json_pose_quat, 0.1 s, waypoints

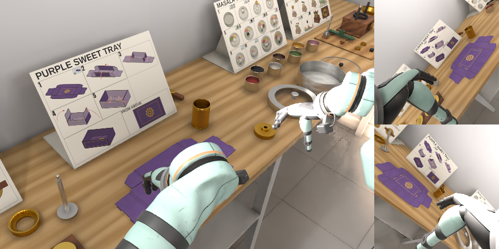R 407 -131 234, 1 0 -100, 100 0 1, 81, tips 13 -10 103, 18 89 104, 3 90 105. L 396 242 264, 1 0 -100, -100 0 -1, 81, tips 13 10 103, 18 -89 104, 3 -90 105. Base. Camera 76 471 784, 59 -49 -64, -61 -79 4
{"right": {"position": [0.407, -0.131, 0.234], "rotation": [0.003, 0.707, 0.707, 0.000], "gripper": 0.081, "thumb": [0.013, -0.010, 0.103], "index": [0.018, 0.089, 0.104], "middle": [0.003, 0.090, 0.105]}, "left": {"position": [0.396, 0.242, 0.264], "rotation": [0.000, -0.707, 0.707, -0.003], "gripper": 0.081, "thumb": [0.013, 0.010, 0.103], "index": [0.018, -0.089, 0.104], "middle": [0.003, -0.090, 0.105]}, "base": [0.000, 0.000, 0.000]}

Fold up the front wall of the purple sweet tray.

{"right": {"position": [0.417, -0.137, 0.230], "rotation": [0.000, 0.707, 0.707, 0.000]}, "left": {"position": [0.406, 0.235, 0.262], "rotation": [0.000, -0.707, 0.707, 0.000]}, "base": [0.084, -0.038, 0.118]}
